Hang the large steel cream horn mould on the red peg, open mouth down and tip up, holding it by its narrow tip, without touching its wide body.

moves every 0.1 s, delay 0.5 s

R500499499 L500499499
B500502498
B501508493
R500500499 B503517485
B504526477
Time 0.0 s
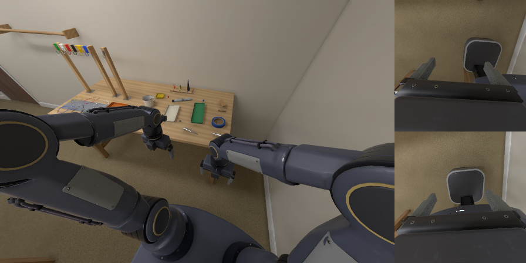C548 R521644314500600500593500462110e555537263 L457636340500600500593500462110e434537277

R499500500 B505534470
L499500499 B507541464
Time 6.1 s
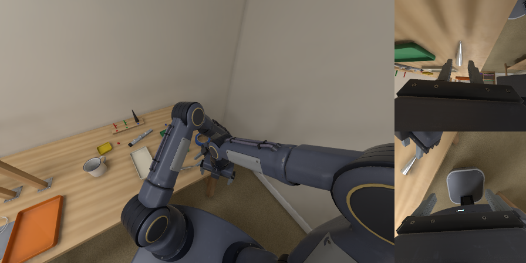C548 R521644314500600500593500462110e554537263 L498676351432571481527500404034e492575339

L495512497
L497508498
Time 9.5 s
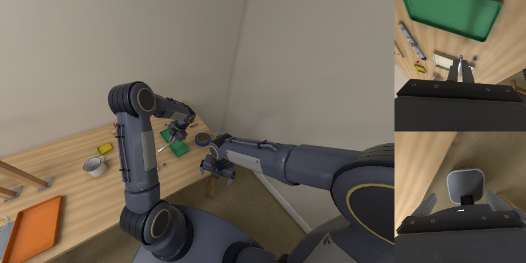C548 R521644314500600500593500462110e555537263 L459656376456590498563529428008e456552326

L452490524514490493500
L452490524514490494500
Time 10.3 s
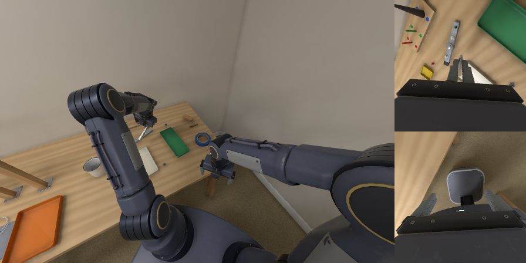C548 R521644314500600500593500462110e555537263 L418649399471592525586537464008e439551319

L451493519515489494500
L451494519515490494500
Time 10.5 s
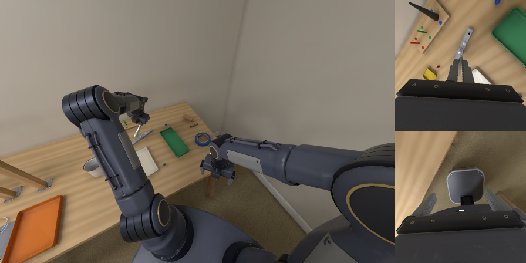C548 R521644314500600500593500462110e555537263 L407647404474591532590535475008e434552319

L452495518515490493500
L451496517515490493500
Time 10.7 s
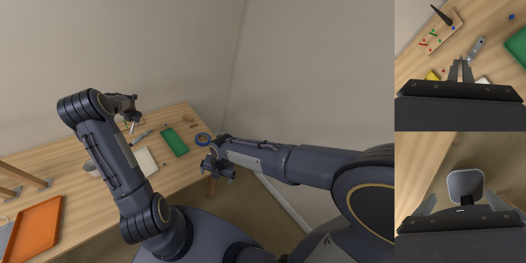C548 R521644314500600500593500462110e555537263 L396645409476588540593532486008e429555319

L453498517515490493500
L455501517514490493500
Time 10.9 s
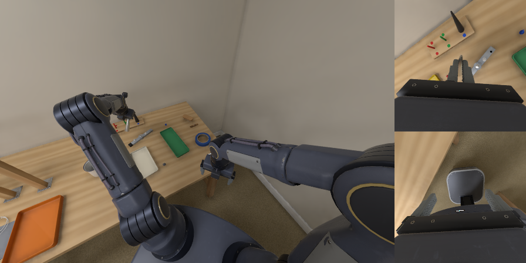C548 R521644314500600500593500462110e555537263 L386644414477585547596528497008e424558320

L457505515514490493500
L468508510511492495500
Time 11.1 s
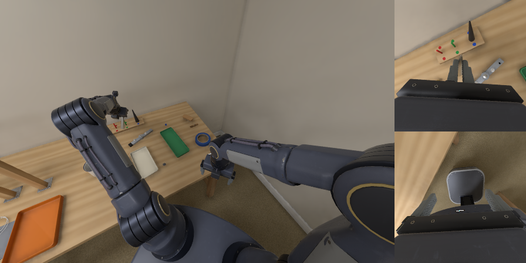C548 R521644314500600500593500462110e555537263 L375642418476580554597524507008e419563321

L480509505508495497500
L492506502504497499500
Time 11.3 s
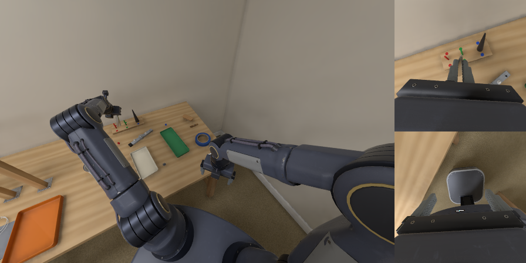C548 R521644314500600500593500462110e555537263 L363642422476575561597517517008e413570321

L499502500
hold
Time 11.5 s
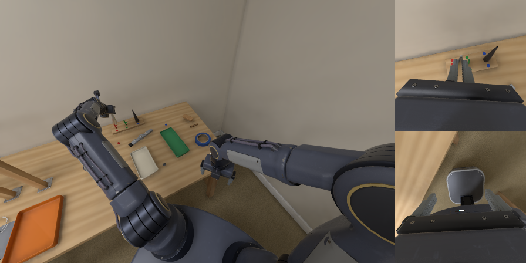C548 R521644314500600500593500462110e555537263 L353642426475570567596509526008e407578323

hold
hold
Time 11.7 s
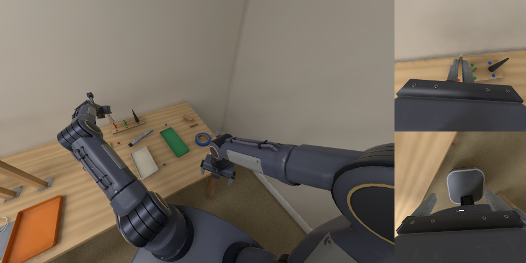C548 R521644314500600500593500462110e556537263 L345644428474565571595503533008e404586324

hold
L502498499
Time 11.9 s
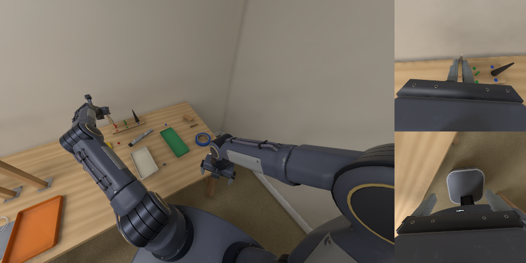C548 R521644314500600500593500462110e556537263 L343646429472563573594501535008e403589324

L503498499
hold
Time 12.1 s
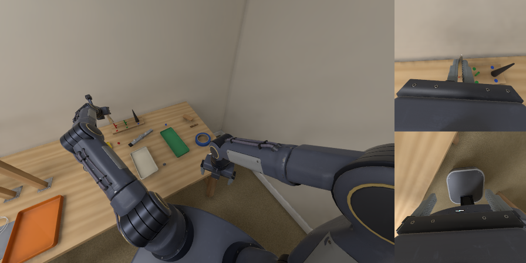C548 R521644314500600500593500462110e555537263 L343646429472563573594501535008e403589324

hold
hold
L501504498500500499500
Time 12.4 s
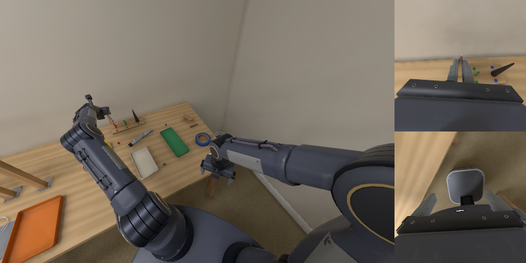C548 R521644314500600500593500462110e555537263 L343646429472563573594501535008e403589324

L502511498
L502517498
